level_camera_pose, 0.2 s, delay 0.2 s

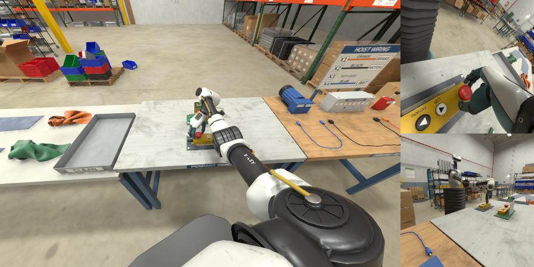R -12 573 556, 0 100 0, -81 0 -59, 47, tips 15 16 125, 24 78 126, 6 78 126, -10 40 66, -21 40 59. Base. Head -30 45. Camera 648, 0 71 70, 100 0 0
R497643389500600500419500441047t500500500i500500500m500500500r500500500l500500500 B500500500 E500500

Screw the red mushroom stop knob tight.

R497643389500600500420500441040t500505500i500493500m500494500 E501500
